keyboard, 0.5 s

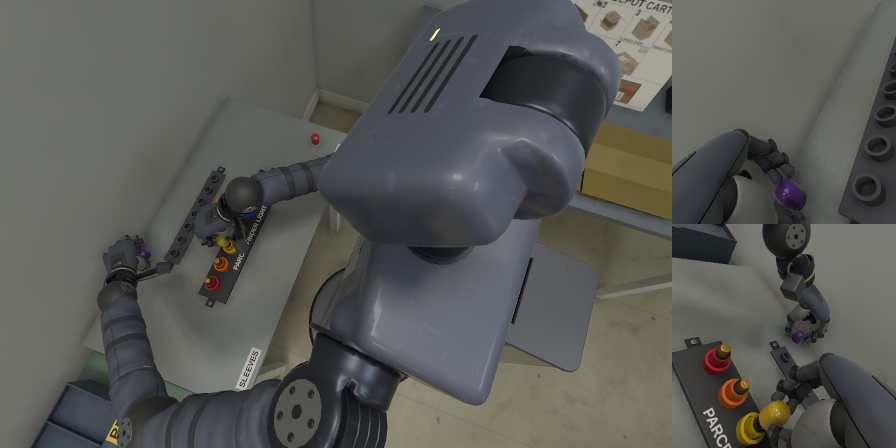R -286 823 257, 0 100 0, -99 0 -16, 16, tips 15 34 123, 25 66 125, 6 63 124, -10 42 56, -22 41 51. L -522 895 234, -12 97 22, 47 25 -85, 36, tips 15 -22 124, 24 -72 125, 6 -72 125, -10 -40 66, -22 -39 60. Base. Camera 1777, 0 94 34, 100 0 0

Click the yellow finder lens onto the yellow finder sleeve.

R> a1 f2 x15 thumb 0 2 -1 index -1 -2 -1 L> z2 thumb 0 1 0
